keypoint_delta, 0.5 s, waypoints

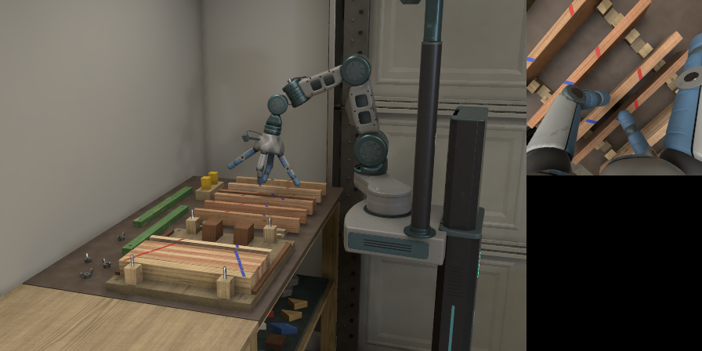R -10 558 1921, -21 97 -11, 30 17 94, 25, tips 0 -22 157, 124 0 138, 0 22 158, -124 0 138. Base. Camera 679, 0 27 96, 100 1 0

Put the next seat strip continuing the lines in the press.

R474564488549514520553499529t500500500i500500500m500500500r501500500 B500500500
